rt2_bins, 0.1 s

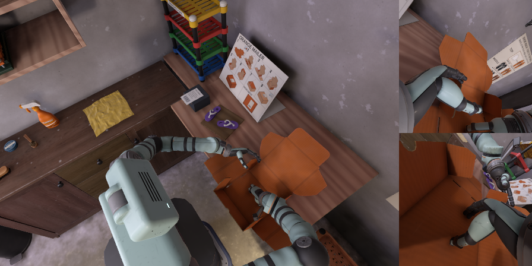R 439 -26 835, 1 0 -100, 16 99 1, 57, tips 12 4 105, 18 73 105, 3 73 105. L 507 89 921, 1 -100 -5, -96 -3 28, 65, tips 13 -2 105, 18 -79 106, 4 -80 105. Base. Camera 157 -247 1941, 20 51 -84, 84 -53 -12

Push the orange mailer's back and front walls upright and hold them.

0 128 128 128 128 128 128 74 128 128 128 128 128 128 128 128 128 119 127 129 129 123 128 32 128 128 128 128 128 128 128 127 128 128 128 128
